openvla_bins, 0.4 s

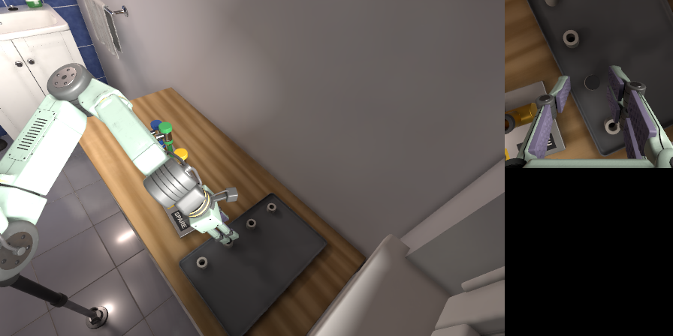R -70 153 637, 32 52 79, 30 74 -60, 46. Base. Camera 688, 10 -65 -75

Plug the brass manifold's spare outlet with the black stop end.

131 132 128 128 129 128 99 128 128 128
